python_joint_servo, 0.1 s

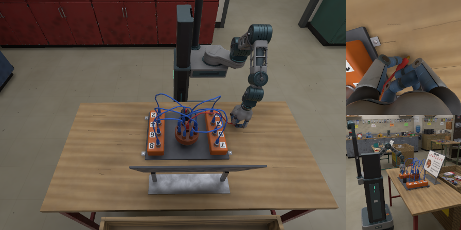R joints 35 57 38 101 8 41 -39, 145 -494 31, -10 1 -99, 52 -85 -6, 10, tips 0 -17 160, -15 0 130, 0 12 155, 23 0 97. Torso joints 570. Base. Camera -242 -1184 990, 1 62 -78, 100 -1 0
arm.servo_j([0.611, 0.997, 0.666, 1.771, 0.133, 0.710, -0.679])
arm.gripper.move(0.010)
arm.move_thumb(0.000, -0.017, 0.160)
arm.move_index(-0.015, 0.000, 0.130)
arm.move_middle(0.000, 0.012, 0.155)
arm.move_ring(0.023, 0.000, 0.097)
torso.move(0.570)
base.move(0.000, 0.000, 0.000)

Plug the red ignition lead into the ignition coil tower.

arm.gripper.move(0.000)
arm.move_thumb(0.000, 0.000, 0.152)
arm.move_index(-0.018, 0.000, 0.127)
arm.move_middle(0.000, -0.007, 0.143)
arm.move_ring(0.023, 0.000, 0.099)
